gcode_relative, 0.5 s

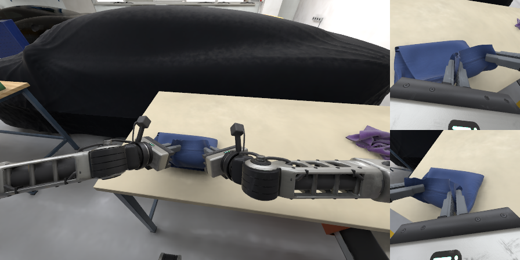R 409 -10 310, 72 43 -55, 47 -88 -7, 8. L 412 103 309, 69 -47 -55, -53 -85 7, 7. Base. Head 6 43. Camera 122 8 666, 73 7 -68, 10 -100 0

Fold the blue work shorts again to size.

T1 G91 G1 X-27.8 Y0.0 Z-49.1 A1.4 B-2.8 C-0.4 S6.3
T2 G91 G1 X-27.8 Y0.8 Z-49.1 A-1.5 B-2.6 C-0.1 S5.8
